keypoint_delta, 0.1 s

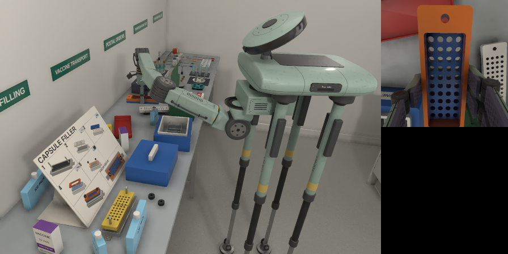R -225 666 1522, 1 100 -1, -1 1 100, 55. Base. Camera 820, 3 48 88, 100 -6 0

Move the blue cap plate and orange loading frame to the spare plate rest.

R505502550502501513493499491 B500500500
